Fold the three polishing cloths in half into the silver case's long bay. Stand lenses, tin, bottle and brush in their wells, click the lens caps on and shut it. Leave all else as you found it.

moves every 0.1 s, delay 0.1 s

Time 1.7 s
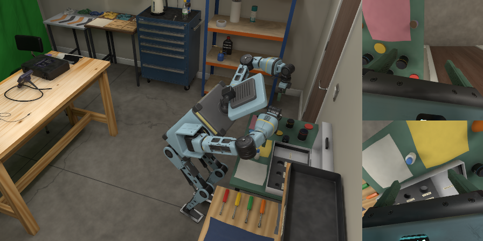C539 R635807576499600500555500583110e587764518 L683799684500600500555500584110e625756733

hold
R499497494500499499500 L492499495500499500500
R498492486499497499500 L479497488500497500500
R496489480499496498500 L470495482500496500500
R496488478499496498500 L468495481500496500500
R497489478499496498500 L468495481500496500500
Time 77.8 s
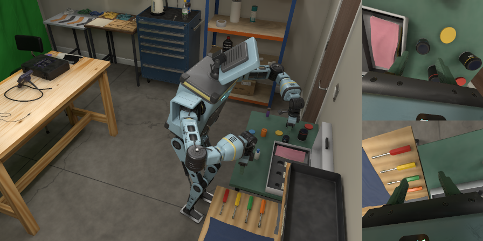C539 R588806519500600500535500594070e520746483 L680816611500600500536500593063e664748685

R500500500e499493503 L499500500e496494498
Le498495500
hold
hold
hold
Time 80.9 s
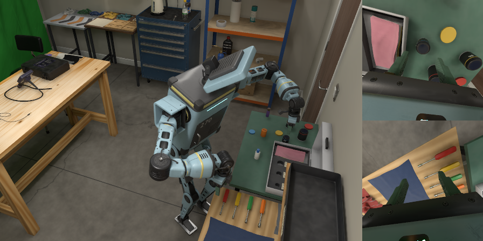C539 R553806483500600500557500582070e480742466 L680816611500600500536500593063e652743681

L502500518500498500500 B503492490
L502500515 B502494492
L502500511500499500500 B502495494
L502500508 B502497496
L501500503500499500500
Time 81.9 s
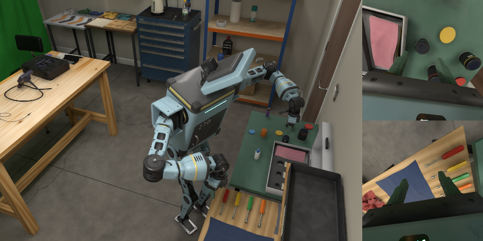C539 R548806479500600500559500581070e473742464 L680816612500600500535500594063e648742679

L500506500499500499500
L499512500499500497497
L499517500499500496500
L500519500498500496500
L501520500498500496500
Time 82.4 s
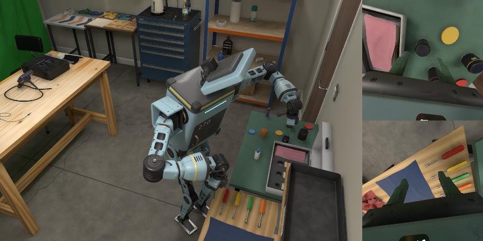C539 R548806479500600500559500581070e473742464 L680822612504600499535500594060e648742679

L500520500499500496500
L500520499
L500519499
L500517500
L500515500
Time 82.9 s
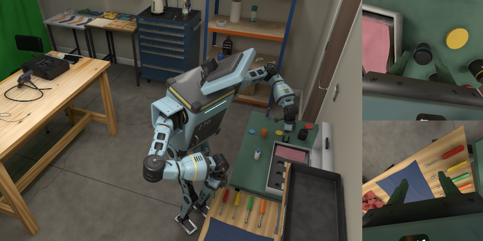C539 R548806478500600500559500581070e473742464 L680832611508600497535500594060e649744678

L500509500
hold
hold
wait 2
L501500500500500500494
L501500501
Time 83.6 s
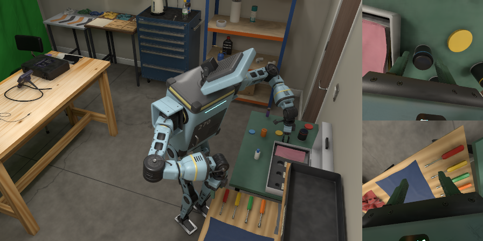C539 R548806478500600500559500581070e473742464 L680836612508600497535500594060e650745676

L500500501500500500494
hold
L500500500500500500494
hold
L500500500500500500494
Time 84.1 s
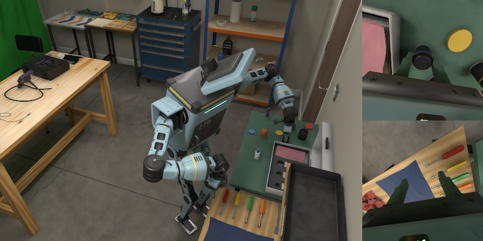C539 R548806478500600500559500581070e473742464 L680836612508600497535500594043e650745677

hold
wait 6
L500488500
L500477499
L500473497
L499475494
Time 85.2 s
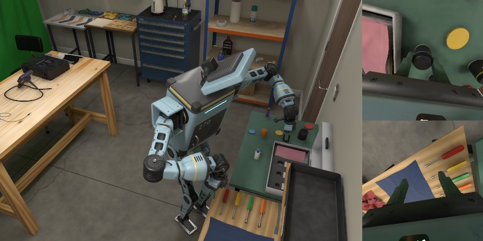C539 R548806478500600500559500581070e473742464 L680831612508600497535500594043e649744678

L498476485
L497478475
L495483466
L494488462
L494493461
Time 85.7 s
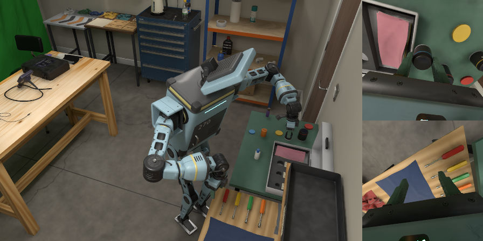C539 R548806479500600500559500581070e473742464 L679819602508600497535500594043e652743674

L495496461e516500467
L495498460
L495498459499501500500
L494499458
L494499457
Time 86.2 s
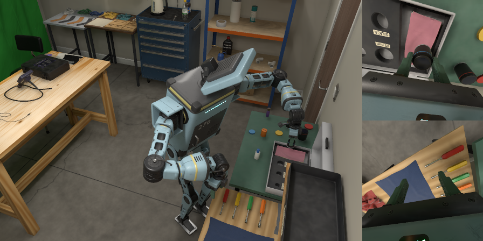C539 R548806478500600500559500581070e473742464 L676817580508600497536500593043e660744656

L493499456
L493498456
L493498456e504500457
L493499456e501499456
L494499456
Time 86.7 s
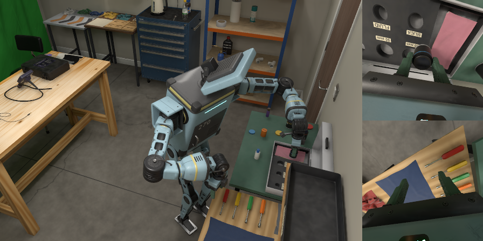C539 R548806478500600500559500581070e473742464 L673817557508600497536500593043e664746634

L494499456
L493501458
L493499459
L494499461
L495499462
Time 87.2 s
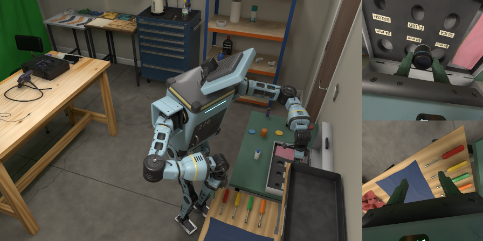C539 R548806478500600500559500581070e473742464 L669816532508600497536500593043e661748607

L495500464
L495502465
L495503468e485501467
L496503470e484500469
L497502473
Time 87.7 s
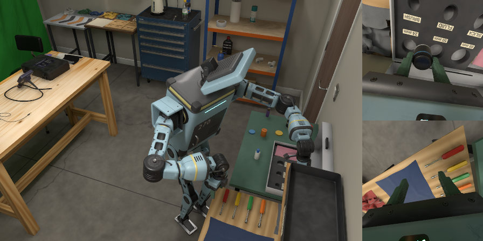C539 R548806478500600500559500581070e473742464 L667817515508600497536500593043e655749592

L497502477
L498502486
L499501495
hold
hold
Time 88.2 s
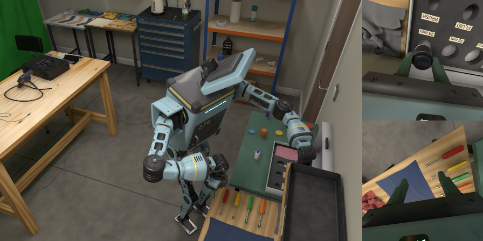C539 R548806478500600500559500581070e473742464 L666818505508600497536500593043e648750581

hold
L502507499
L504515499
L503517499
L502513499500499500500
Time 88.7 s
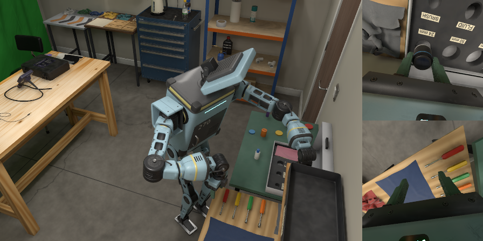C539 R548806478500600500559500581070e473742464 L667823505508600497536500593043e647753580

L500510500
L500507500
L500503500
hold
hold
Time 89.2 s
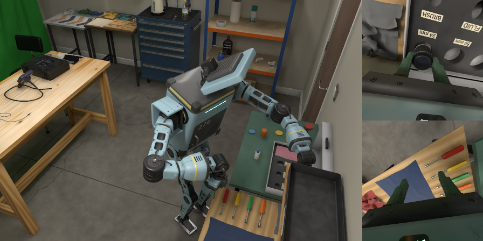C539 R548806478500600500559500581070e473742464 L667827505508600497535500594043e646755580

hold
L500501500
L500502500
L500504500
L500504500
L500505500
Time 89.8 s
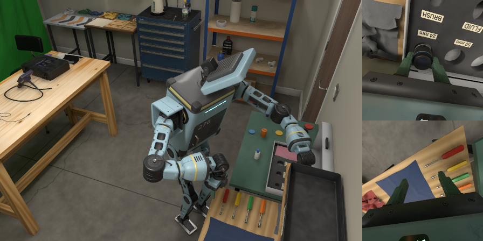C539 R548806478500600500559500581070e473742464 L667828505508600497535500594043e646756579

L500504500
L500504500
L500504500
L500504500
L500504500
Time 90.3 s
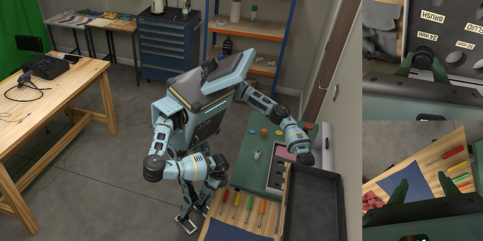C539 R548806478500600500559500581070e473742464 L667830505508600497535500594043e645757579

L500504500
L500505500
L500504500
L500504500
L500504500
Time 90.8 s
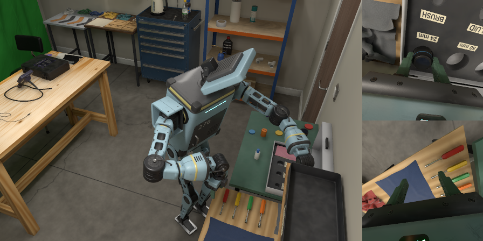C539 R548806478500600500559500581070e473742464 L667833505508600497535500594043e644758579

L500505500
L500503500
hold
hold
L500502500500500501514
hold
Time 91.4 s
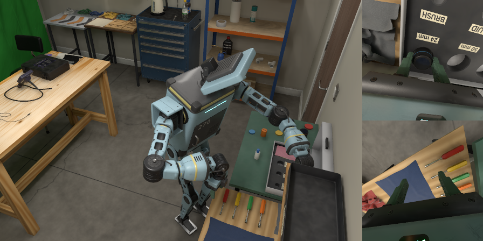C539 R548806479500600500559500581070e473742464 L667834505509600497535500594043e644759578

hold
hold
L500499500
hold
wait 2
L500488501
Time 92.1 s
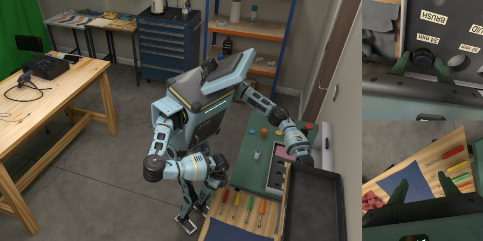C539 R548806479500600500559500581070e473742464 L667835505508600497535500594057e644760578

L499477502500500500503e510484507
L499472506
L499476513
L500477522
L501480530
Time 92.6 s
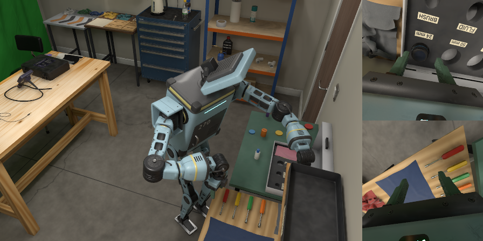C539 R548806478500600500559500581070e473742464 L667824507508600497535500594060e649753583

L503487534500500500500
L504492534500500500503
L504495535
L505496537
L506496540e512493538
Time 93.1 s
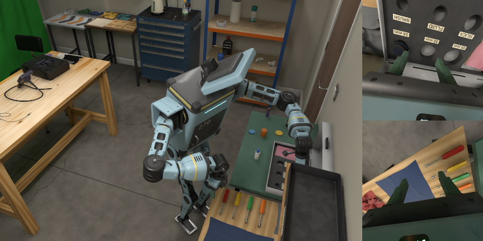C539 R548806478500600500559500581070e473742464 L668818525508600497535500594063e659749602

L507496541e510492540
L508497543e508494541
L509498544
L510497546
L511497547
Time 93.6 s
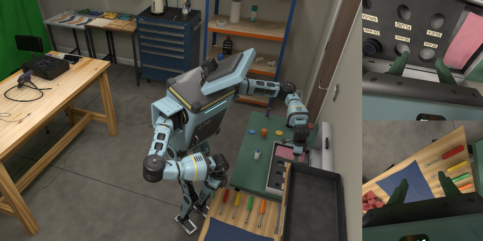C539 R548806479500600500559500581070e473742464 L672816547508600497535500594063e664746625

L511498548
L512498548500500500503
L512498549
L512499550
L513499550501500500500
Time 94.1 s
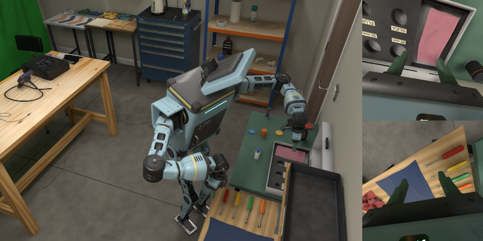C539 R548806478500600500559500581070e473742464 L677814573508600496535501594066e662745650

L513499549
L513499549
L512500549
L512500548
L512500547
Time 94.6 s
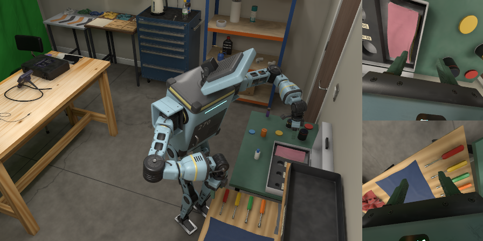C539 R548806478500600500559500581070e473742464 L684814600508600497535500594066e653743672

L513500547
L513501548
L513502547
L512502546e481498521
L512503544e482500518
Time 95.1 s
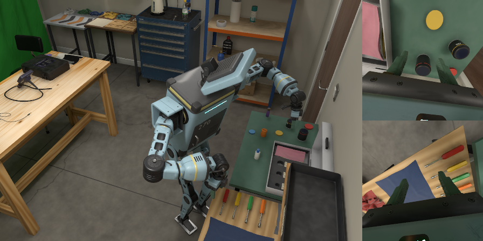C539 R548806479500600500559500581070e473742464 L691814625508600497535500594066e642740687

L512503540e485500514
L511505535e488500511
L510506530
L509513525
L507524522
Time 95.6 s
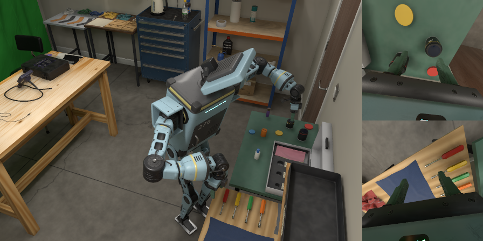C539 R548806478500600500559500581070e473742464 L696816645508600497535500594066e634740694

L506528513
L503530506
L501529501
L500526500
L500516500
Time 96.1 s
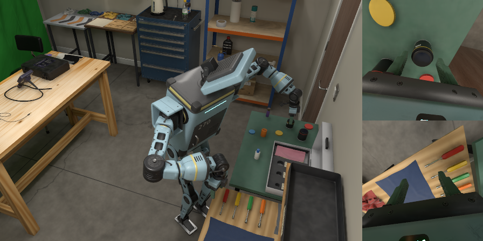C539 R548806479500600500559500581070e473742464 L699831652508600497535500594066e637741692

hold
hold
hold
hold
L500500500500500500494
hold
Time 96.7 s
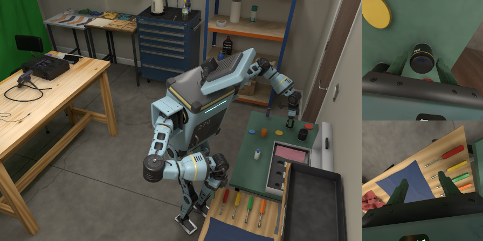C539 R548806478500600500559500581070e473742464 L699835652508600497535500594066e639741690

hold
L500500500500500500494
hold
L500500500500500500494
hold
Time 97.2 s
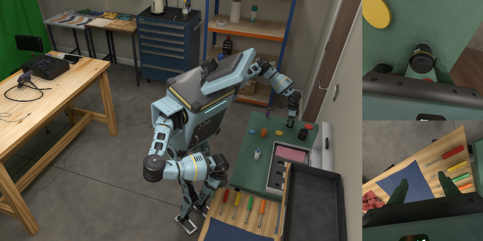C539 R548806478500600500559500581070e473742464 L699835652508600497535500594054e639741690

L500500500500500500494
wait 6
L500487499
L499475498
L499471497
L497476494
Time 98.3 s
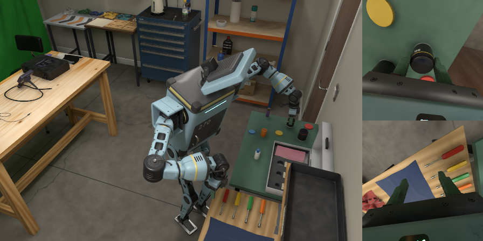C539 R548806479500600500559500581070e473742464 L699830652508600497535500594050e637740692

L493480483
L490483473e500503500
L487486463
L485489457
L485492455
